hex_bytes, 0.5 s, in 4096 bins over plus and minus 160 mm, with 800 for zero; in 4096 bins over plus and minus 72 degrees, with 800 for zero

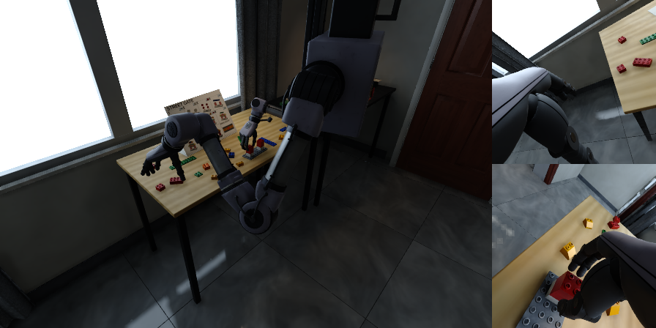R 11 725 1275, 1 100 0, -65 1 -76, 45, tips 15 16 124, 23 77 125, 5 77 125, -11 40 64, -27 39 57. L -267 501 710, 0 100 0, 90 0 -44, 96, tips 15 12 123, 26 -105 124, 5 -106 125, -16 -106 122, -40 -102 103. Base. Camera 789, -1 55 83, 100 1 0

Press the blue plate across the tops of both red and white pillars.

8038026B87EA7F780389A8008008008008008008008008008038098198027FA816800800800800800800000800800800800800800800800800800800800800800800800800800
